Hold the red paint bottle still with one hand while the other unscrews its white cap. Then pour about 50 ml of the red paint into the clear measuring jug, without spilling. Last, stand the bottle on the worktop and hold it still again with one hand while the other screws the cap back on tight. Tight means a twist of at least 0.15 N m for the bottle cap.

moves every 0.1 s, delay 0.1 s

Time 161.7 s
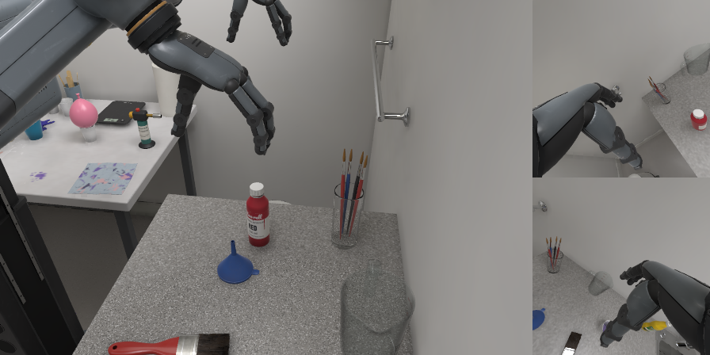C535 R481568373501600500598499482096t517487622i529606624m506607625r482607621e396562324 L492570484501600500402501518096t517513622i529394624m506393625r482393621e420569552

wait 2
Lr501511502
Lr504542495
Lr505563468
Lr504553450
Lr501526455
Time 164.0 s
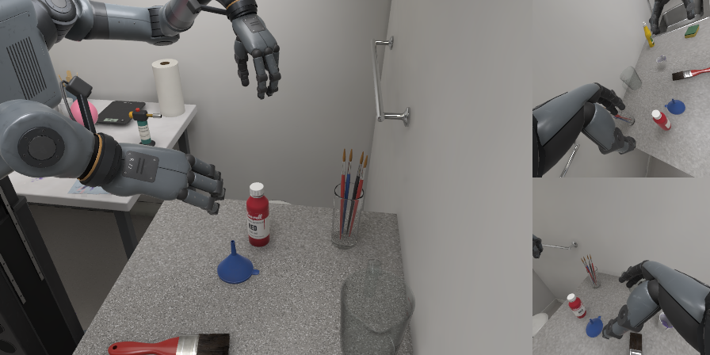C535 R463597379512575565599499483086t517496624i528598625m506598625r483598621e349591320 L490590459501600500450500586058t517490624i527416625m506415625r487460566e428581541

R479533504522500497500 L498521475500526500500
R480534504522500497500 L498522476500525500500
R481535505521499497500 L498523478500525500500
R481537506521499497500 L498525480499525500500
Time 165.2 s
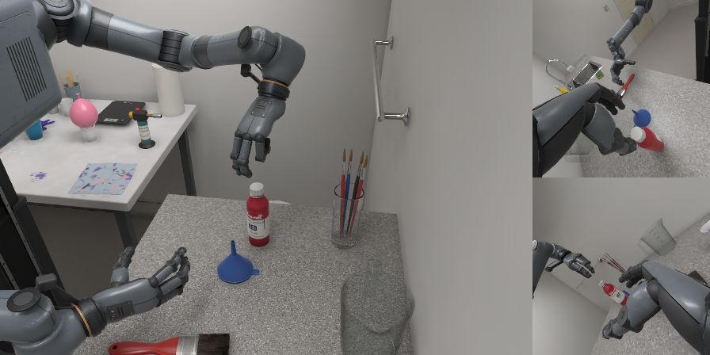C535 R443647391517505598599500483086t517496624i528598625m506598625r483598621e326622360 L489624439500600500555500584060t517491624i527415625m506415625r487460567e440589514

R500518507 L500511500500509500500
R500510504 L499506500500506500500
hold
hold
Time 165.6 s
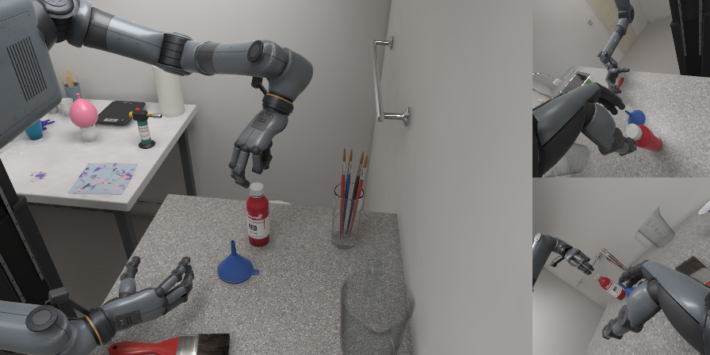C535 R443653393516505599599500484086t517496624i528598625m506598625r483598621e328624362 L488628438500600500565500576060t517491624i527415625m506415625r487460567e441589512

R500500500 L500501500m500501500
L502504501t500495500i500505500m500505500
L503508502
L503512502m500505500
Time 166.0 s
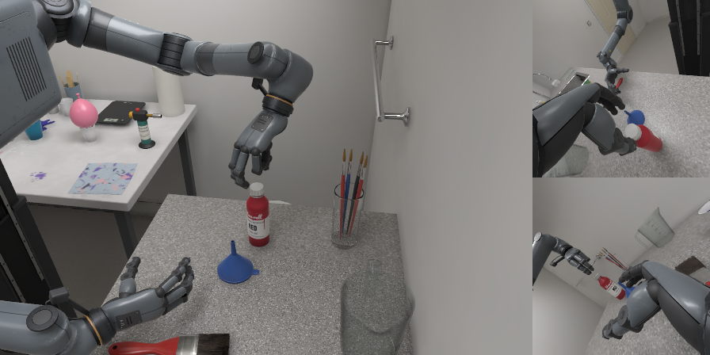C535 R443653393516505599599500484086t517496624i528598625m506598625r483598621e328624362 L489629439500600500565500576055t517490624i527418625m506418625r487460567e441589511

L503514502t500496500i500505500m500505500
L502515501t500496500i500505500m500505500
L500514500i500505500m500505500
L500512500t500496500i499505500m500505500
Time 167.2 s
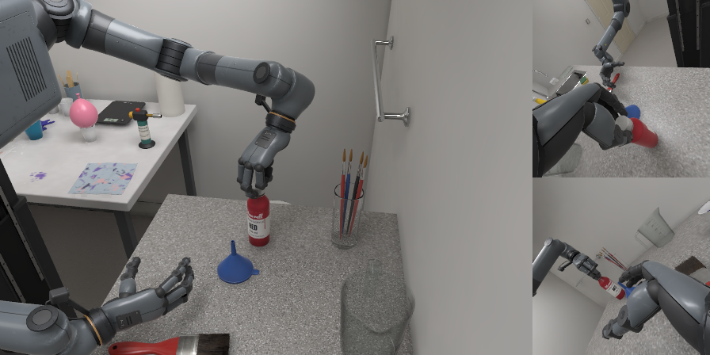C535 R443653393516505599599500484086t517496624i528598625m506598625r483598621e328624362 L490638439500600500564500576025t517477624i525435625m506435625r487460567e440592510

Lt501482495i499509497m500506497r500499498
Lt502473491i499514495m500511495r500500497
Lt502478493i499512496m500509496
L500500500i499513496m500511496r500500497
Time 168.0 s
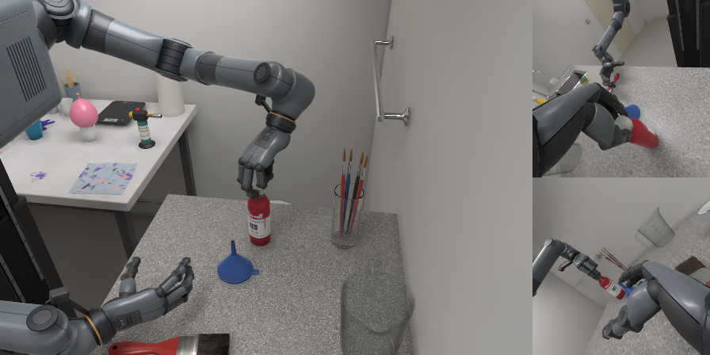C535 R443653393516505599599500484086t517496624i528598625m506598625r483598621e328624362 L490639439500600500564500576022t516474623i525436625m506436625r487460561e440592510

L500494500500502500500
L500487500500505500500
L499478500500513500500t504477493i499513496r500499498
L496471499500521500500t504475493i499514496m500512495
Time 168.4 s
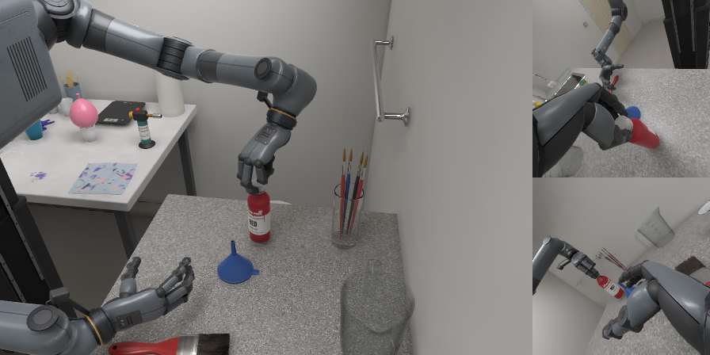C535 R443653394516505599599500484086t517496624i528598625m506598625r483598621e328624362 L490634439500600500571500570022t517474623i525436625m506436625r487460558e441589508

L487469496500527500500t504473491i499515495m500513494e512477490
L478472493500530500500t504470489i499516494m500514493r500499499e512471496
L470481491500530500500t503470489e510471499
L464491490500530500500m500514494r500499499e509472498
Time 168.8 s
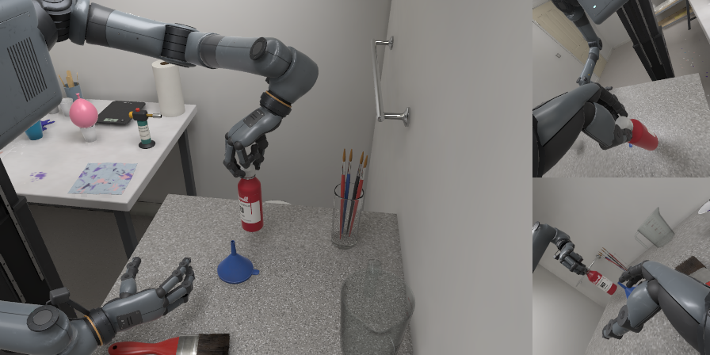C535 R443653393516505599599500484086t517496624i528598625m506598625r483598621e328624362 L482623437501600500594499535021t517474623i525437625m506436624r487458557e446578506

L461497488500531501500e508474493
L463499485500531501500e508474486
L464499481500531501500e508471479
L466500478500531500500e506474474
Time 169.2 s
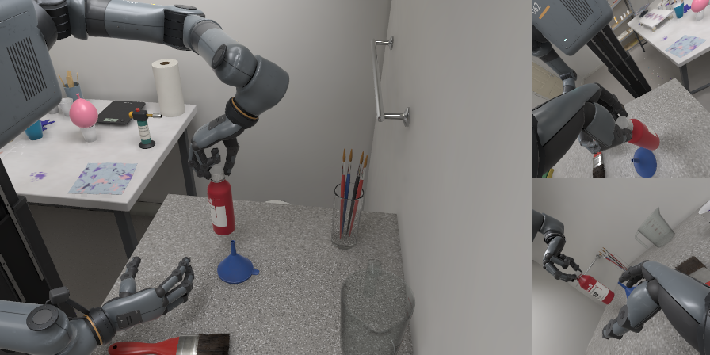C535 R443653394516505599599500484086t517496624i528598625m506598625r483598621e328624362 L466622430500600500599500489021t517474624i525437625m506436624r486458556e450567501

L469500475500531500500e504476466
L470500473500531501500e501477461
L472500471500530501500e498477456
L474502470500530500500e494480454
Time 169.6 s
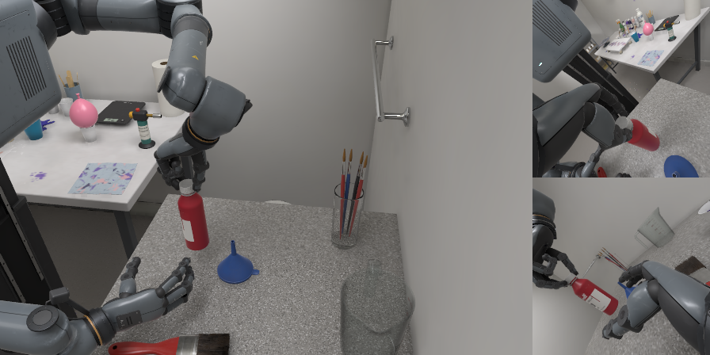C535 R443653393516505599599500484086t517496624i528598625m506598625r483598621e328623362 L453623419500600500584500446021t517474624i525437625m506436624r486458556e450557484

L477510473500530500500e491486456
L480518477500530500500e489495461
L487524485499527500500e491504472
L494525493499522500500
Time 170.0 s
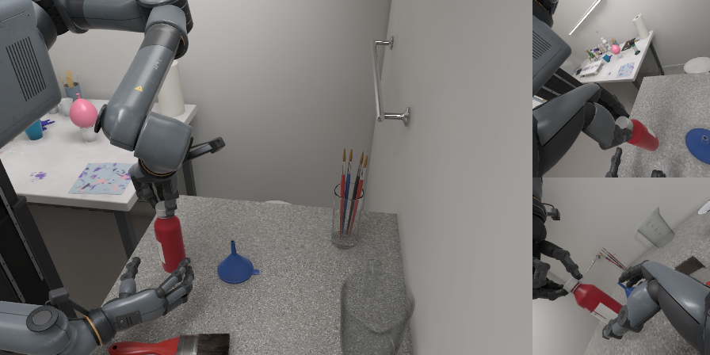C535 R443653393516505599599500484086t517496624i528598625m506598625r483598621e328624362 L445630409500600501553501415021t517474623i525437625m506436624r486458556e446555468

L499521498499515500500
L500517500500510500500
L500512501
L500508500
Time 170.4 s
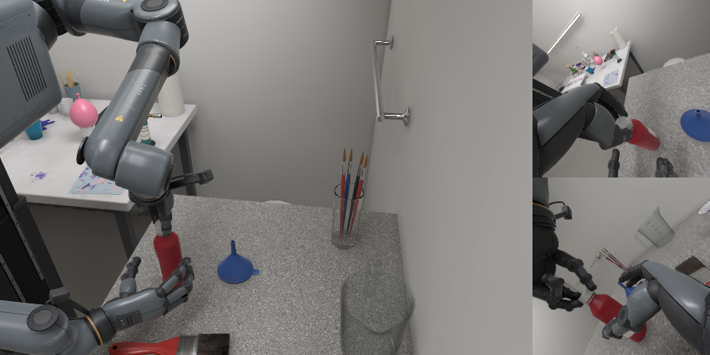C535 R443653394516505599599500484086t517496624i528598625m506598625r483598621e328624362 L444638408500600501539501408021t517474623i525437625m506436624r486458556e445559465

L499504500
hold
hold
hold
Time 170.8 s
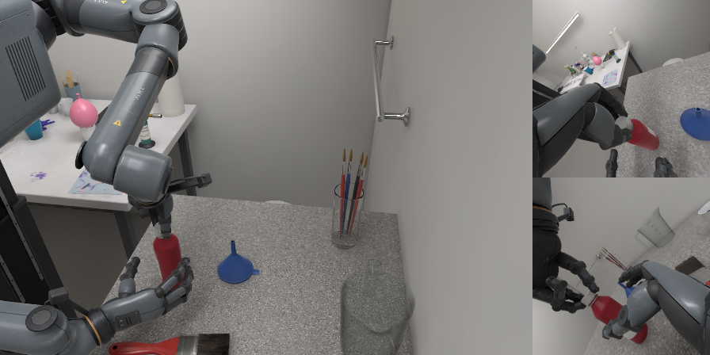C535 R442653393516505599599500484086t517496624i528598625m506598625r483598621e328624362 L444638408500600500539500408021t517474623i525437624m506436624r486458556e445559464

R501505506t500505500i500496500m500495500r500495500 L501501500
R500510513 L500500500500500500500
R500513522t500505500i500496500m500495500
R501513529t500505500i500496500m500495500r500495500
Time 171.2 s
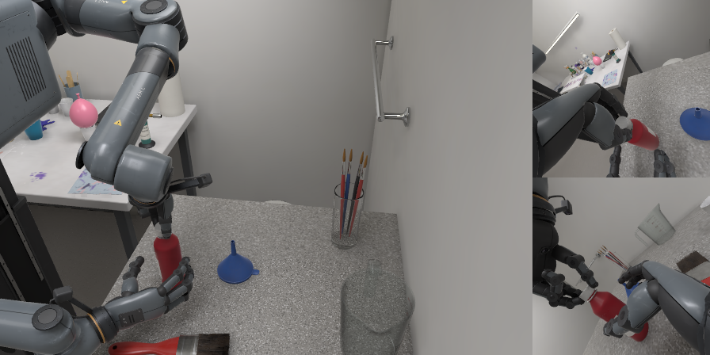C535 R443657398516505599599500484077t517501624i528594625m506594625r483594621e328625365 L444638408500600501538501408021t517474624i525437624m506436624r486458556e445559464

R503510532t500505500i500496500m500495500r500495500
R505507531t500505500i500496500m500495500r500495500
R505504528t500505500i500496500m500495500r500495500
R504503523t500504500i500496500m500495500r500495500
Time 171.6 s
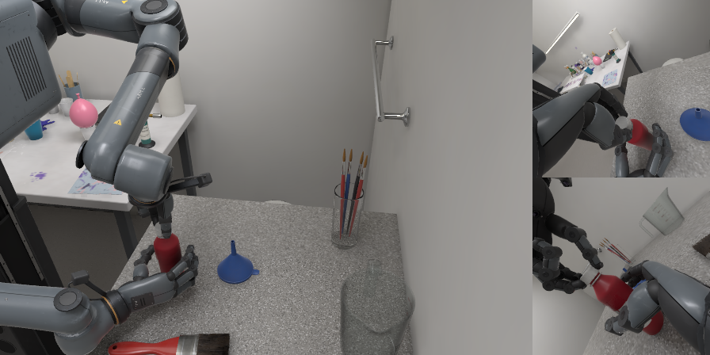C535 R444661412516505599599500484066t517506624i527589625m506588625r484588621e330627370 L444638408500600500539500408021t517474623i525437624m506436624r486458556e445559465

R503501516t500504500i500496500m500495500r500495500
R502501511t500504500i500496500m500495500r500495500
R501500506t500504500i500496500m500495500r500495500
Rt500504500i500496500m500495500r500495500
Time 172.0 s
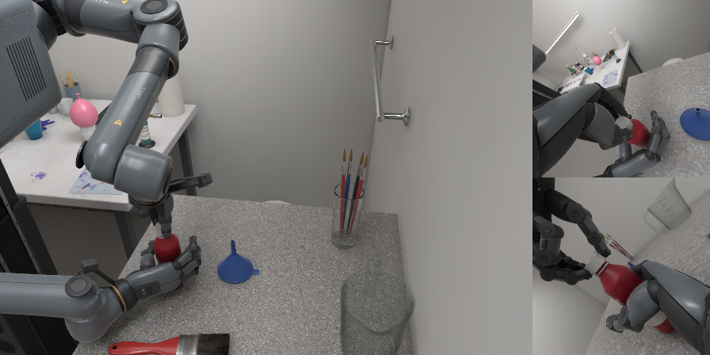C535 R445661417516505599599500484056t517511624i527584625m506582625r484582621e331628372 L444638408500600500539500408021t517474623i525437624m506436624r486458556e445559465

R500500500t500504500i500495500m500495500r500495500
Rt499504500i500496500m500495500r500495500
Rt499504500i500495500m500495500r500495500
Rt500504500i500495500m500495500r500495500
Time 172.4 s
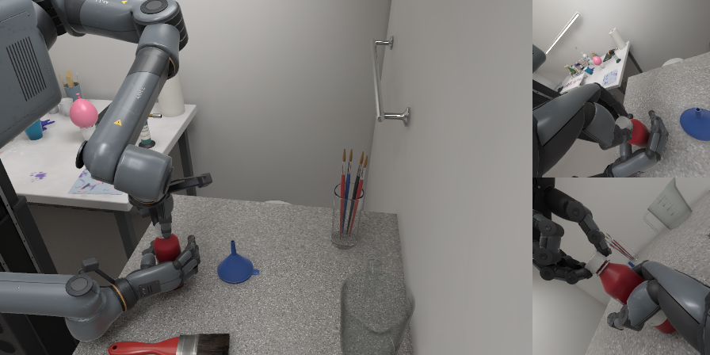C535 R445661417516505599599500484046t517515624i526579625m506576625r485576621e331628372 L444638408500600500539500408021t517474624i525437624m506436624r486458556e445559465

Rt500504500i499495500m500495500r500495500
Rt500504500i499494500m500495500r500495500
Rt500504500i499494500m500495500r500495500
Rt500504500i499494500m500495500r500495500
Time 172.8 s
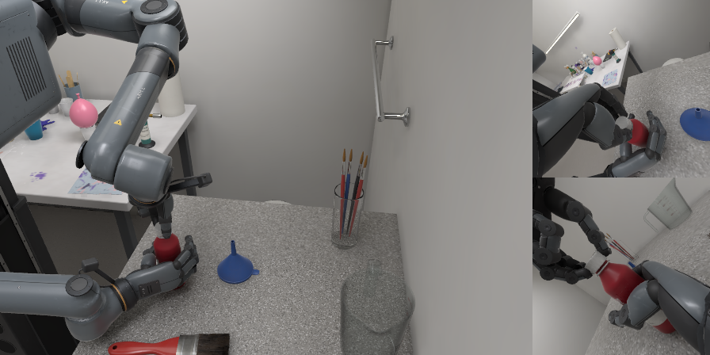C535 R445661417516505599599500484035t517520624i526572625m506570625r485570621e331628372 L444638408500600500539500408021t517474623i525437624m506436624r486458556e445559465

Rt500505500i499494500m500495500r500495500
Rt500505500i499494500m500495500r500495500
Rt500505500i499494500m500495500r500495500
Rt500505500i500499500m500495500r500495500
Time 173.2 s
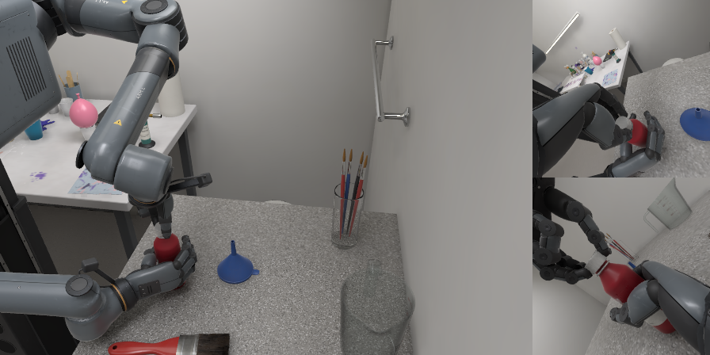C535 R445661417516505599599500484023t517525624i525565625m506564625r486564621e331628372 L444638408500600500539500408021t517474623i525437624m506436624r486458556e445559465

Rt500500499m500495500r500495500
Rt500499500m500495500r500495500
Rt500499500m500495500r500495500
Rm500495500r500494500
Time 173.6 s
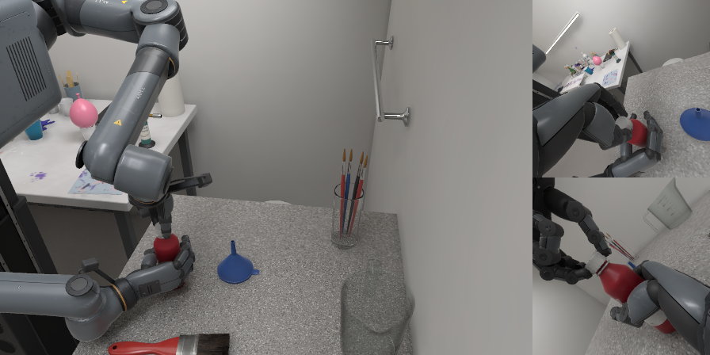C535 R445661417516505599599500484020t517525624i525566625m506558625r486558621e331628372 L444638408500600500539500408021t517474623i525437624m506436624r486458556e445559465

Rm500494500r500494500
Rt500503500i500498500m500499500r500499500
Rt501514497i499492498m500498498r500499499
Rt502525493i499486496m500496497
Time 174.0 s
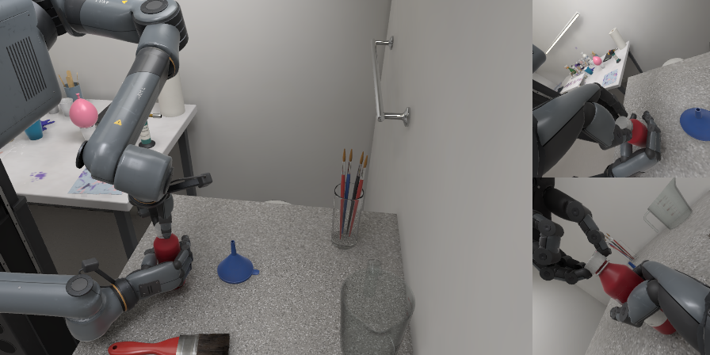C535 R445661417516505599599500484016t517527624i525564625m506554624r487555621e331628372 L444638408500600500539500408021t517474623i525437624m506436624r486458556e445559465

Rt503530489i499483494m500494496r500496498
Rt502525491i499487495r500494498
Rt502521492r500494497
Rt502519493 Le501507504
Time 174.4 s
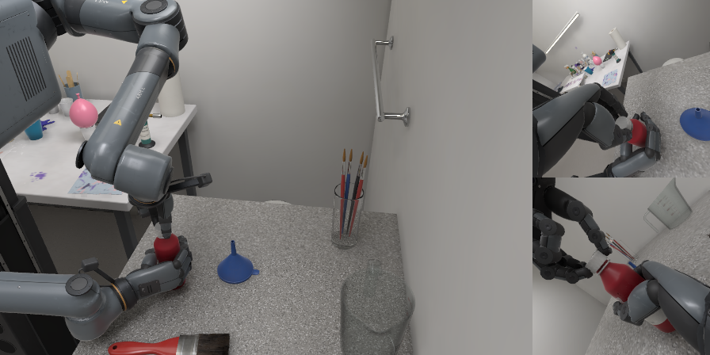C535 R445661417516505599599500484001t517535621i524557622m506548621r487553620e331628372 L444638408500600500539500408021t517474624i525437624m506436624r486458556e445559464

Ri499492498 Le501514505
Le501516507
Rr500498500 L500500500500496500500e500506502
L500500501500490500500e501495501
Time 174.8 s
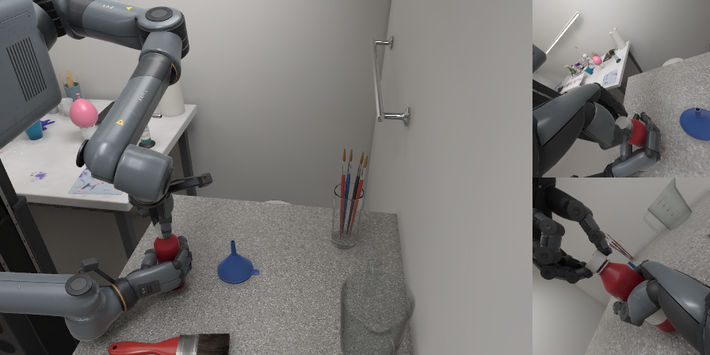C535 R445661417516506599599500484001t517535621i525558622m506548621r487552619e331628372 L444638408500600500541500409021t517474624i525437624m506436624r486458556e445564466

L500500501500482500500
L499500501500475500500
L499500501500468500500i499514496r500499500e505502514
L498500501500462500500
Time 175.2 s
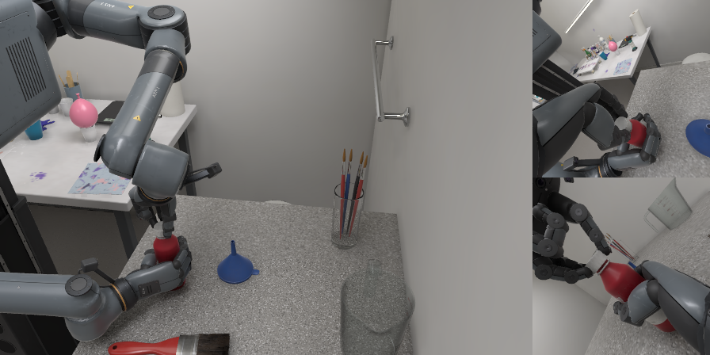C535 R445661417516505599599500484001t517535620i525558622m506548621r487553620e331628372 L444638408500600500569500428020t512474623i525440624m506435625r486458556e447563470

Rt502518494m500499499r500496498 L498499500500458500500t509469489i499511496m500516493
L498499500500457500500
L498500500500456500500t512469489i499510496
L498500500500457500500
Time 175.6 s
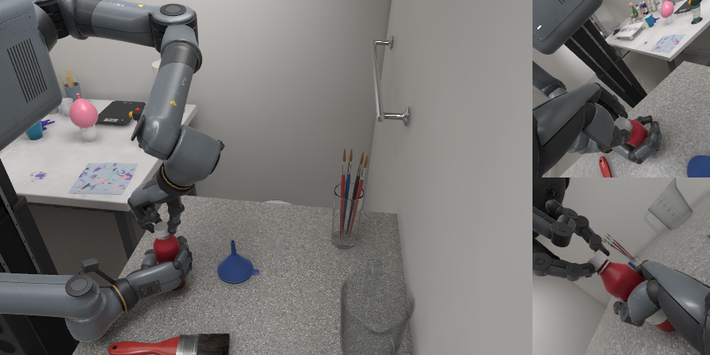C535 R445661417516505599599500484001t517535620i525558622m506548620r487552619e331628372 L444638408500600501598500483021t516475623i525439624m506436624r486457556e449565482

L498500500500457500500e504497538
L498500500500457500500
L499500500500457500500
L499500500500457499500t503469489i499514495m500514494e499488536
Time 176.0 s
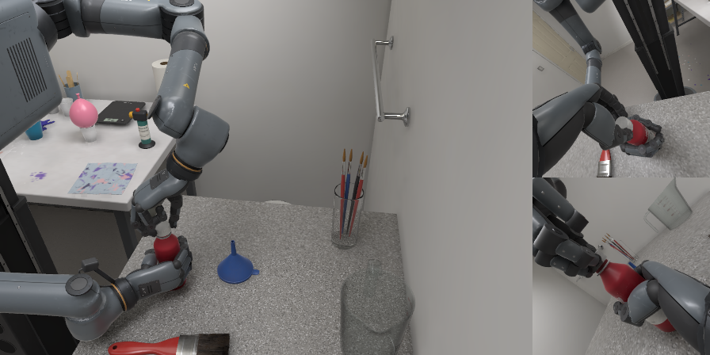C535 R445661417516505599599500484001t517535620i525558622m506548620r487552619e331628372 L443638408500600501589500545021t519475623i525438625m506436624r486457556e450564498

Re501498499 L499501500500457499500
L500501500500458499500
L500501499500462499500
L500501500500466499500
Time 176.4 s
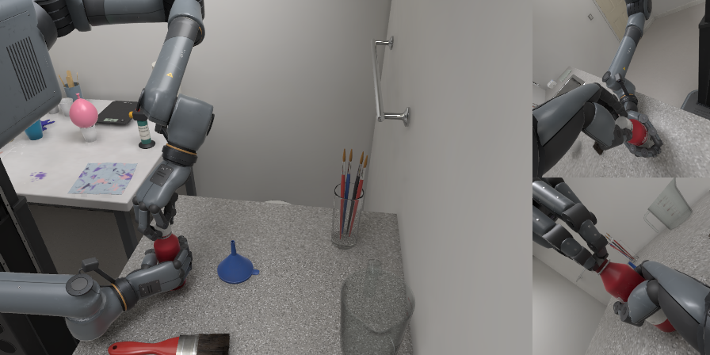C535 R445661417516505599599500484001t517535620i525558622m506548620r487552619e331628372 L443638407500600501548499588021t518475623i525438624m506436624r486457556e449554508

L500501500500469499500e497491512
L500501500500470500500
L500501500500469500500e494531520
L500501500501466499500
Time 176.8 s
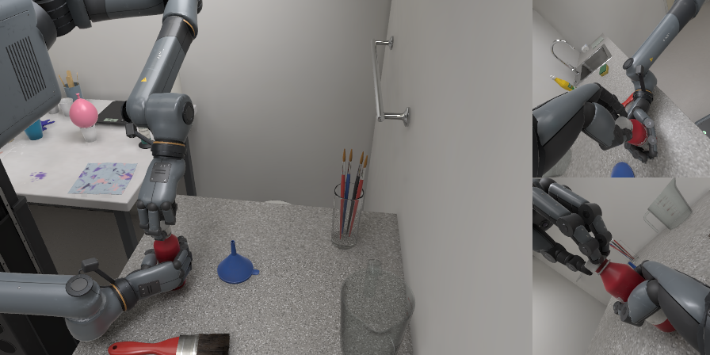C535 R445661417516505599599500484001t517535620i525558622m506548620r487552619e331627372 L443638407499600500504500600021t517474623i525438624m506436624r486457556e448557515

L501501500501461498500
Rt502518495m500498500r500498500 L501501499500458498500
L501501499500457498500e494539493
L502500499501457499500
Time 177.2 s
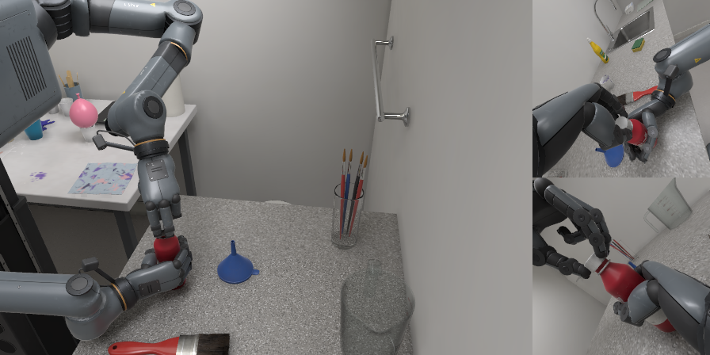C535 R445661417516506599599500484001t517534621i525557622m506547620r487553619e331628372 L443638407499600499448500585021t517474623i525438624m506436624r486457556e444575517

L502500499501457499500
L502500500501456499500e498527468
Rt502520493i500492498m500499499r500496499 L501500500502456499500
L501500500502457499500
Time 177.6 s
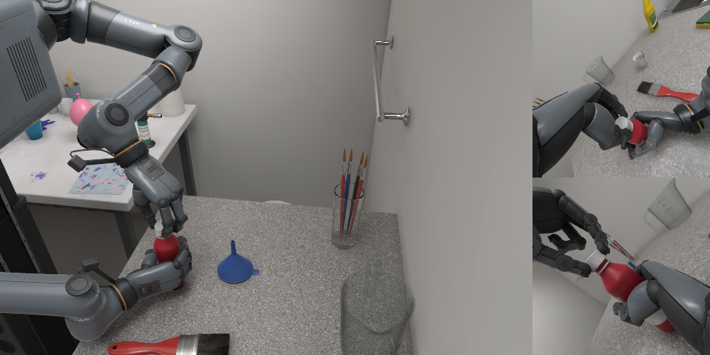C535 R445661417516505599599500484001t517534621i525558622m506547620r487553620e331628372 L444637407499600499407499537021t517474623i525438624m506436624r486457556e443587505

L501499500502457499500e491525460
L501499501502457499500e490520460
L501498501502458499500e504490459
L500498501502461499500e517458459
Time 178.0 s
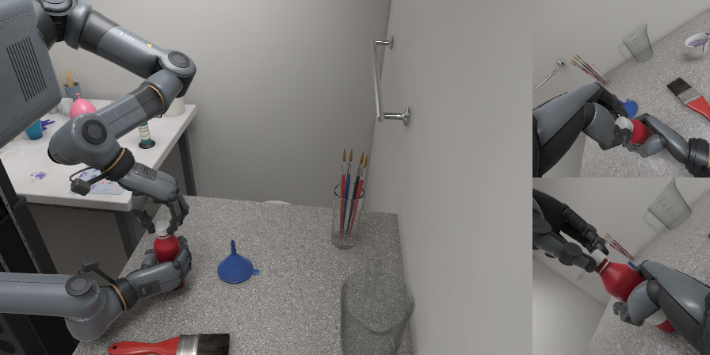C535 R445661417516506599599500484001t517535621i525558623m506546620r487552620e331628372 L444637407499600499403499475021t517474623i525438624m506436624r486457556e442592489

L501497501502466499500e517449464
L501496501501472499500e509463474
L500496501500480500500e504477483
L500498502500488500500e502487491
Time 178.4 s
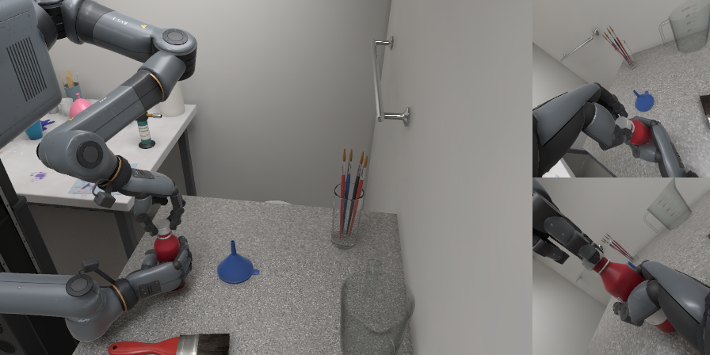C535 R445661417516505599599500484001t517535621i525558623m506546620r487552620e331628372 L444636407500600500421500438021t518474623i525438624m506436624r486457556e446576478

hold
hold
L500500500
hold
L500497500e501495499
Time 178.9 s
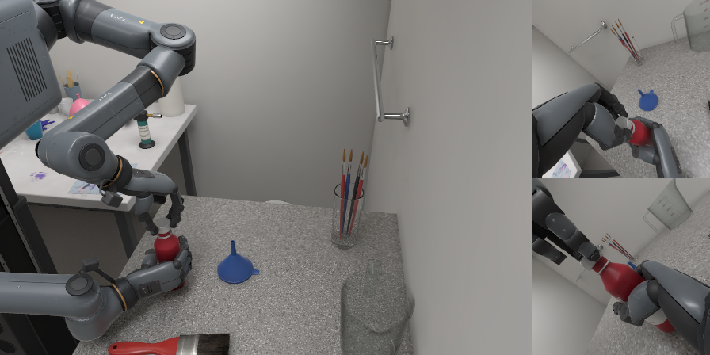C535 R445661417516506599599500484001t517535621i525558623m506546620r487552620e331628371 L445636407500600500424500435021t518474623i525438624m506436624r486457556e447574477

Rt502518494r500496498 L500490500500502500500e504482500
L505482502500505500500e507469504
L515476506500509500500e508460509
R500496500 L527479511501511501500e508452517
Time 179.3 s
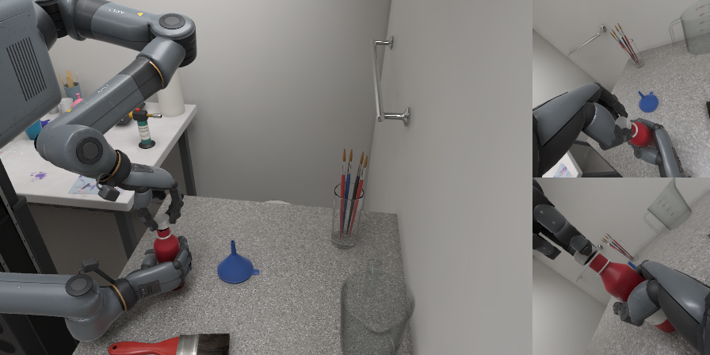C535 R445661417516505599599500484001t517535621i525558623m506546620r487551619e331628372 L446631408500600500421500439021t518474623i525438624m506436624r486457556e449563478

R500489501 L539488516500512501500e506462527
R501478500500501500500 L546500519500513500500e504481533
R503466497m500499499r500498500e494497494 L545513519500514500500e502495531
R508462490498504500500e493491483 L543522518500514500500e501507529
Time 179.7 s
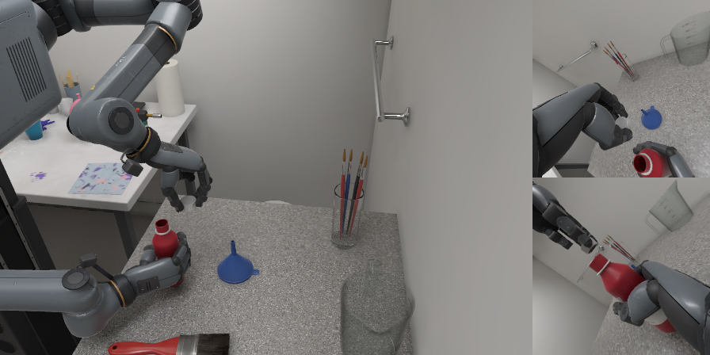C535 R445655416517505598599500483001t517535621i525558623m506546620r487551619e328627369 L463628414500600500411500455021t518474623i525438624m506436624r486457556e451553490

R517467479495509501500 L540528516500514500500
R525477469494513501500 L538533515499513500500t503470489i499513496m500515493
R531486463494516501500r500496498 L538535515499513500500
R534492462493517502500 L537534515499513500500
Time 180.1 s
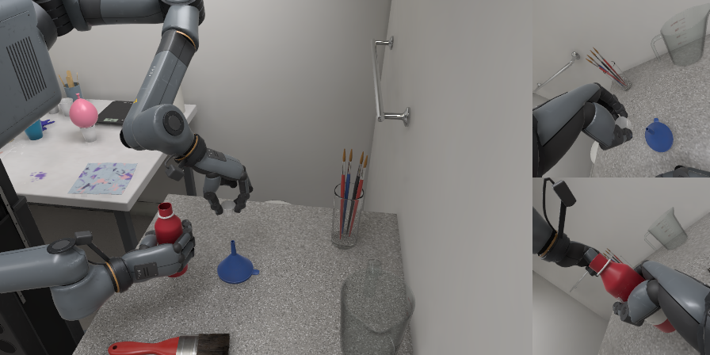C535 R454643406530512595595500470001t517535621i525558623m506546619r487552619e329624361 L480640421499600500404499474021t518474623i525438625m506436624r486457556e451558500

R535492463493517501500e512510516 L536532515500513499500
R534493463493517501500e515516535 L532528514500512499500
R533494462493517502500r500498500e520517543 L526524511499510500500
R533495461492518502500e525513535 L520518508499507500500
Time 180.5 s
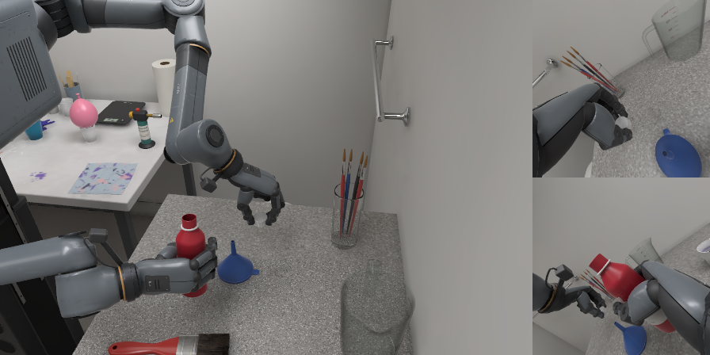C535 R470640390551522583585497448001t517535621i525558623m506546619r487551619e336629371 L495653427500600501400500492021t518474623i525437625m506436624r486457556e450562504

R534495461492518502500e529510525 L514513506499505500500
R534495462492517502500e532508521 L508508503499503499500
R534495462493518502500e535506520
R535495463492518502500t503523492i499488496m500500502r500499500e538504520 L500501501500500500500
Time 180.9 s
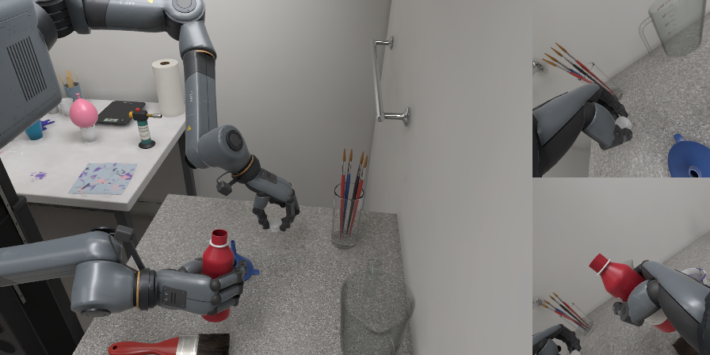C535 R485637373569531565570492429001t517535621i525558623m506546619r487552619e349632378 L500658429500600500400500499021t518474623i525437625m506436624r486457556e449564505

R535495463492517502500e542501520
R537496464491516503500e546498520 L500499500
R539499466489515505500e548495514
R540502471488513507500e548491506
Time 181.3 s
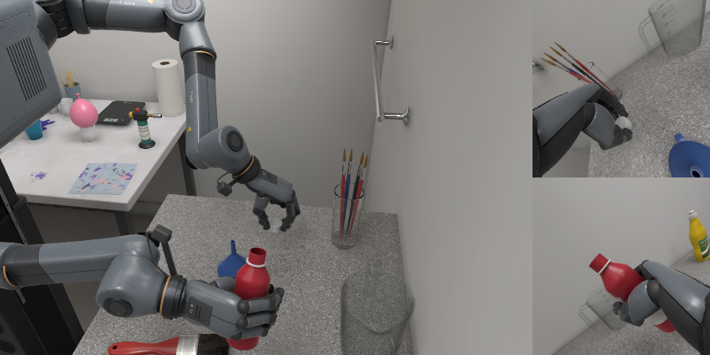C535 R500635356581540543553484416001t517535621i524557622m506547622r487553620e367631384 L500657429500600500400500499021t518474623i525437625m506436624r486457556e449564505

R540504475487511509500e546488497 L500500500
R538505480485508510500e542486490
R534507485485506510500e537485484
R530507489487504510500e531484481 Lt502470489i499514495
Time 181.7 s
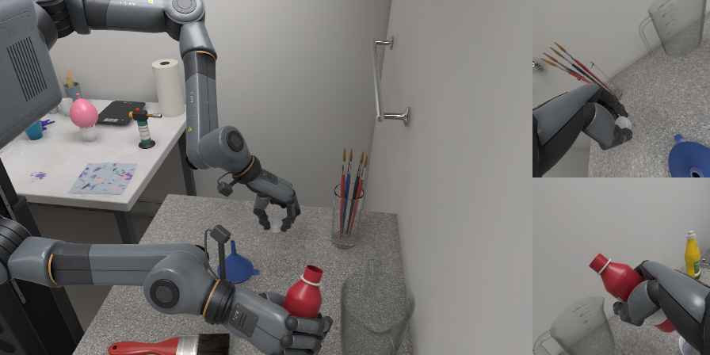C535 R517637345580556523544473414001t517535621i524557622m506547622r487553620e385626379 L500658429500600500400500499021t518474623i525437625m506436624r486457556e449564505

R524507492489502509500e526485482
R517505495492501507500e519487485
R511504497494501506500e513490488
R506502498496500504500e508494492
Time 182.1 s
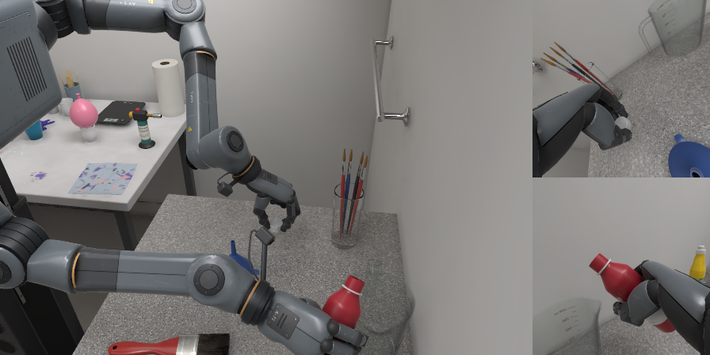C535 R526640342573567512545466417001t517535621i524557622m506547622r487553620e393620373 L500658429500600500400500499021t516474623i525438625m506435624r486457556e449564504

Re504498496
R500500500
R500499500
hold
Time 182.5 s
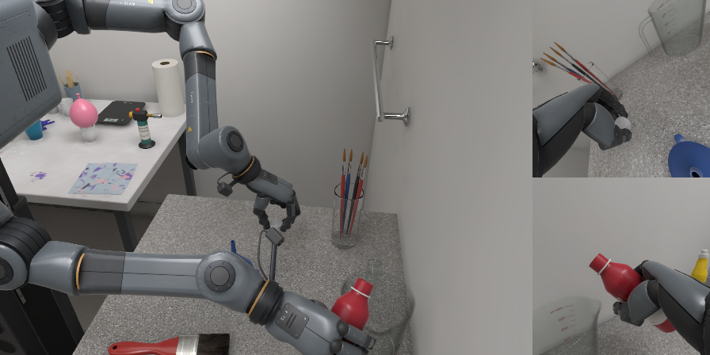C535 R528641341572569511546465418001t517535621i524557622m506547622r487553620e394620372 L500658429500600500400500499021t516474623i525438625m506435624r486457556e450564505

hold
hold
R502499500497500503500e503497494
R505498500493500506500e507493488
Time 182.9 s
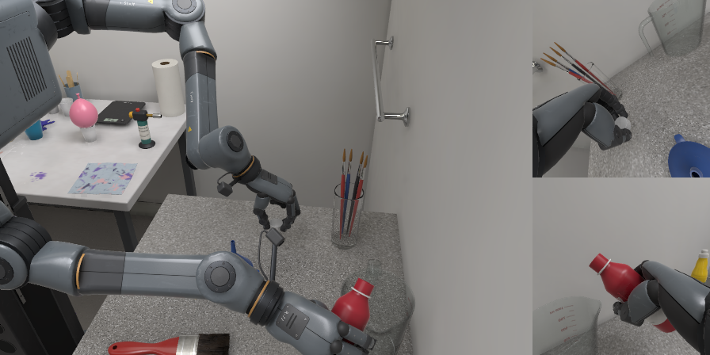C535 R528641341571569511546465418001t517535621i524557622m506547622r487553620e395619371 L500658429500600500400500499021t516474623i525438625m506435624r486457556e450564505

R505496501490500509500e508492490
R502496502489500511500e508492495
R501494503488500511500e509493498
R501494502487500511500
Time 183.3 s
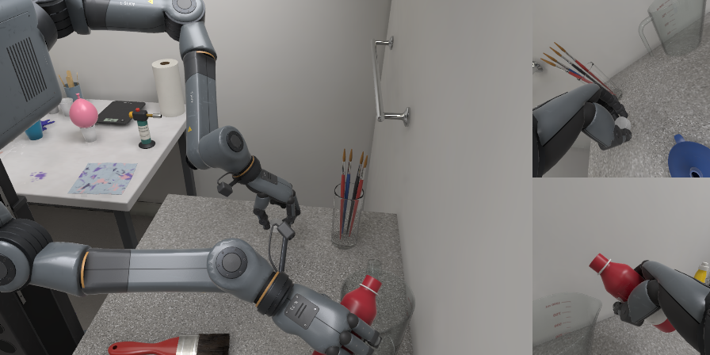C535 R529640341562579500551460424001t517535621i524557622m506547622r487553620e398616368 L500657429500600500400500499021t516474623i525438625m506435624r486457556e450564505

R501495502488500511500
R501495502488500510500 Lt505470490m500516493
R502495503488500510500
R502496503489500510500
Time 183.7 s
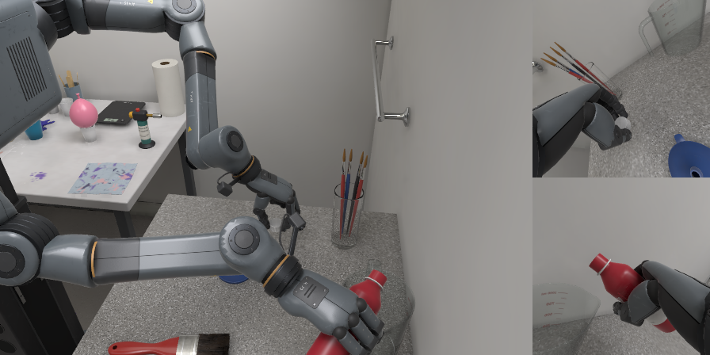C535 R529638341549586485557455432001t517535621i524557622m506547622r487553620e403613369 L500658429500600500400500499021t516474623i525438625m506435624r486457556e449564505

R502496504491500509500
R501497503493500507500
R501497502496500504500
R500499500498500501500
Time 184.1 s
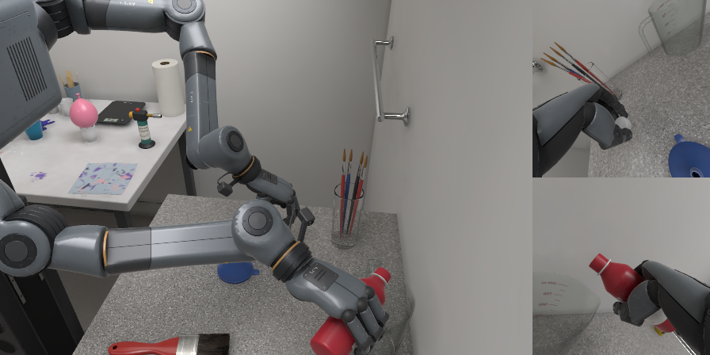C535 R530637342539588474563454437001t517535621i524557622m506547622r487553620e406610370 L500658429500600500400500499021t517474624i525438625m506435624r486457556e449564505

hold
hold
hold
R500498501498500502500
